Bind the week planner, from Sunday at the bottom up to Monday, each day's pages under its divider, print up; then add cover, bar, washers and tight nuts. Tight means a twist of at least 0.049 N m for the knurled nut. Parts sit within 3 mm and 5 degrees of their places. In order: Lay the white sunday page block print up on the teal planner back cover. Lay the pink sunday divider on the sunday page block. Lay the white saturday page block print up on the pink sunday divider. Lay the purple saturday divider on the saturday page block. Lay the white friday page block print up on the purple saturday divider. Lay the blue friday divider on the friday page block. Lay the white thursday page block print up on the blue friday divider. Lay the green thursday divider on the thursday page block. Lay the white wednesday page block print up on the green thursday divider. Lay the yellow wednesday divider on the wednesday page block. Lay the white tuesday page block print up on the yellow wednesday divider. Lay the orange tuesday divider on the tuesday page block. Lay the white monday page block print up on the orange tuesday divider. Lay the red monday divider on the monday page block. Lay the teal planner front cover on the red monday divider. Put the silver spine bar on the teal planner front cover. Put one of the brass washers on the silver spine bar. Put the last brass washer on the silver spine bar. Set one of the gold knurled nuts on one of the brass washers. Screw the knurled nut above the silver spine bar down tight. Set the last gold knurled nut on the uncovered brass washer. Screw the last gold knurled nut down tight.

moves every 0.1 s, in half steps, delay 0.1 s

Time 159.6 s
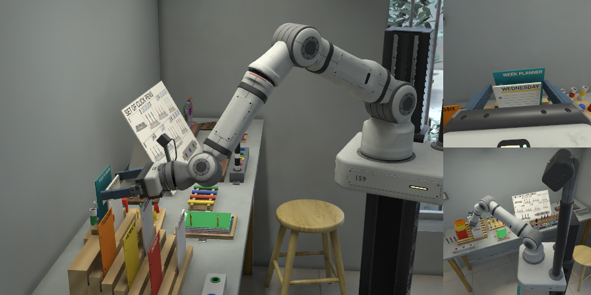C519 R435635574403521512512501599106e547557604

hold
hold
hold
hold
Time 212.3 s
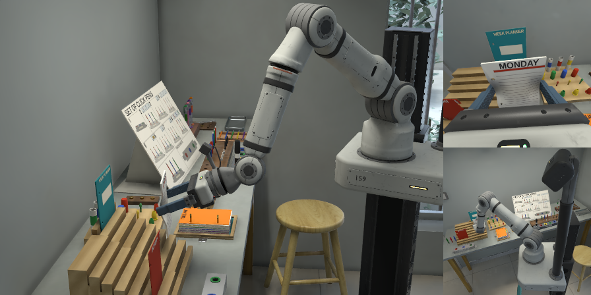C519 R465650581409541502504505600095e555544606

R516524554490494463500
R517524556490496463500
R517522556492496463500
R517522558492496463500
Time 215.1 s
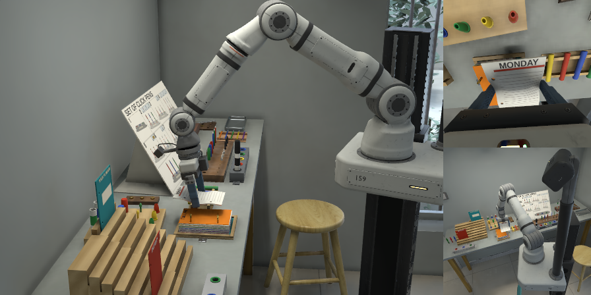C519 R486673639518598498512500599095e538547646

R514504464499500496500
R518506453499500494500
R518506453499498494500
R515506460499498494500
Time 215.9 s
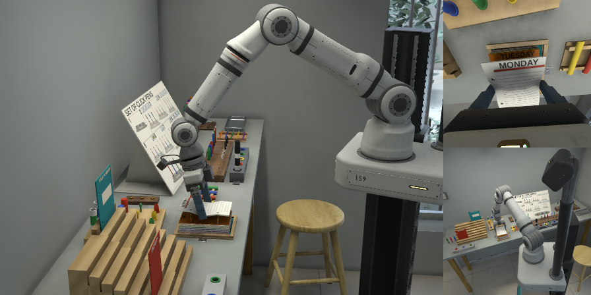C519 R491676626523597497511500599095e538549639

R500512500
R500510500
hold
hold
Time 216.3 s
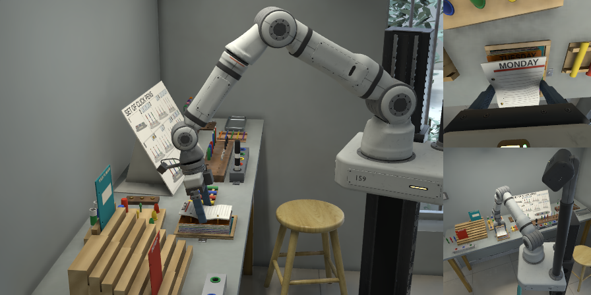C519 R491679626523597497511500599095e537550639

hold
R502500500500500500515
hold
R500500500
hold
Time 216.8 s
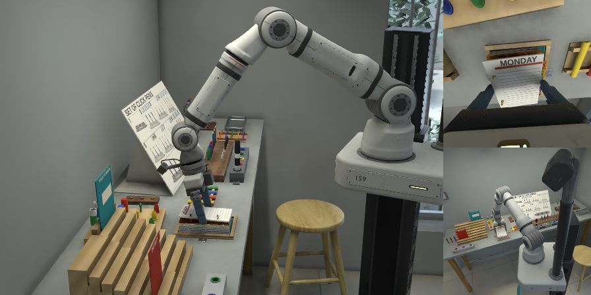C519 R491679626523597497512500599104e537550639

hold
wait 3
R500498502
R501496504
R500492500498500502500
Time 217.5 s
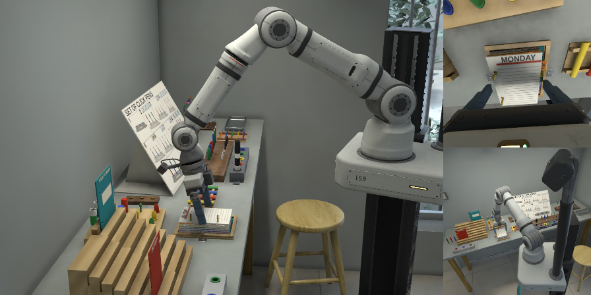C519 R491679626523597497511500599110e537550639

R498488492495502507500
R493478479491502514500
R491470469488502521500
R489462461486502528500
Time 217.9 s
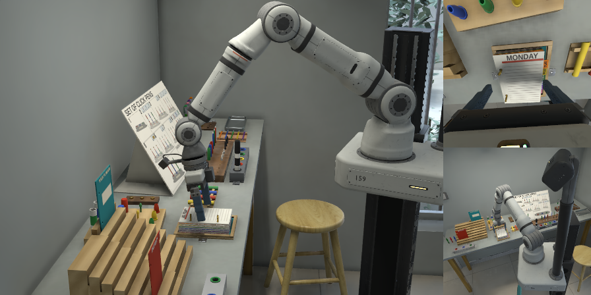C519 R490675624516598492512506599110e539547639

R487456454485500532500
R486456446488500536500
R486460440490500535500
R484464430492498537500
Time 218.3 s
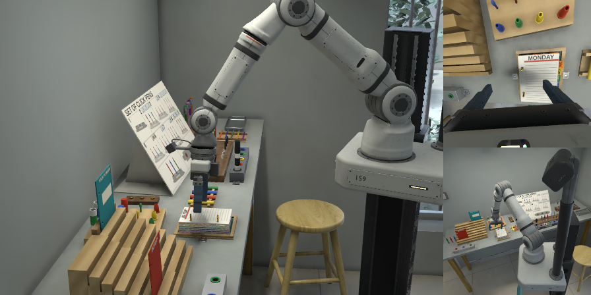C519 R487666613492598483510518598110e548537637

R483468424494496536500
R485472415496496538500
R483478407498496537500
R483482401500494537500
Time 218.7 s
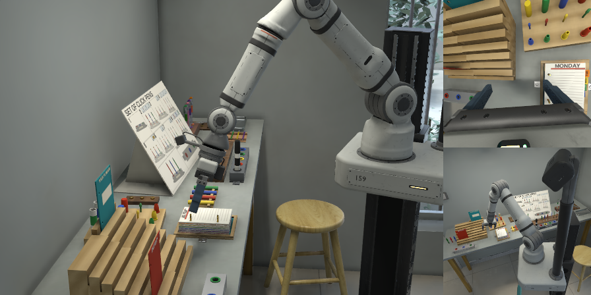C519 R483660596466591479502523597110e555531630

R483484399502494536500
R483482399505496538500
R483482399507500537500
R484484403507502537500
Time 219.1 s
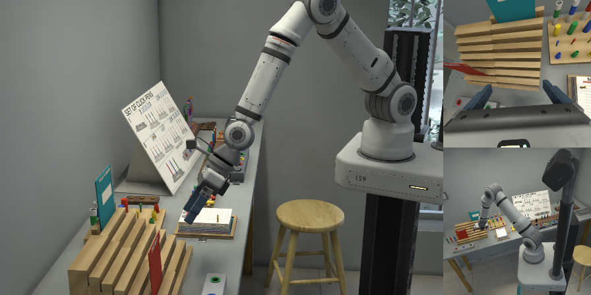C519 R480656575443579480492520598110e559533617

R485486407508502537500
R486486413508504537500
R487488417510508535500
R488488421510510535500
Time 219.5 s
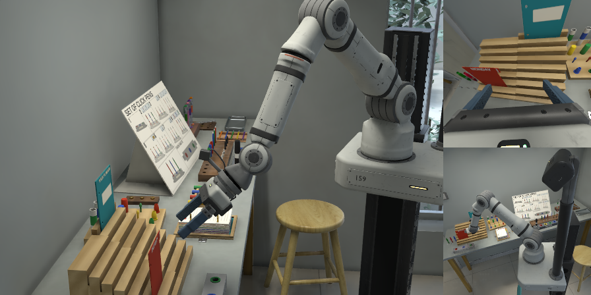C519 R477654555423562486491511599110e562540602

R491490424510512535500
R492490430510516533500
R493492434507518531500
R493492444504518528500
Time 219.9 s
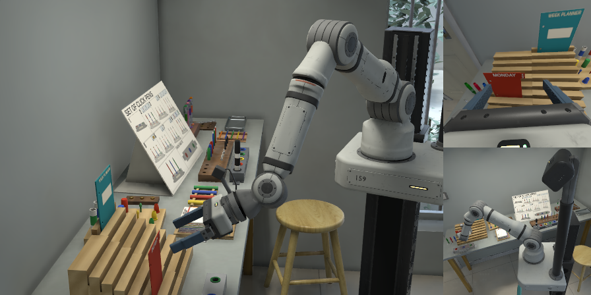C519 R475652539409542499500502600110e565553587

R496494456503518522500
R499494469502514516500
R500498482500508510500
R500498492
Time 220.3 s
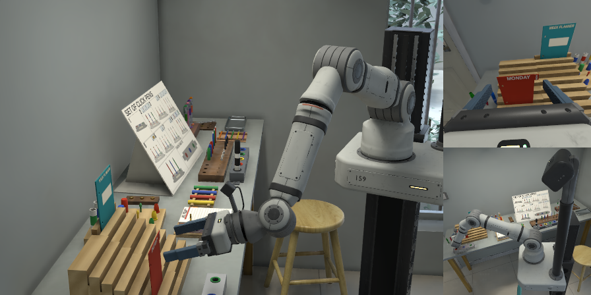C519 R474651530405529511512500599110e567566578

R500498498
hold
hold
R496508501
R494518501
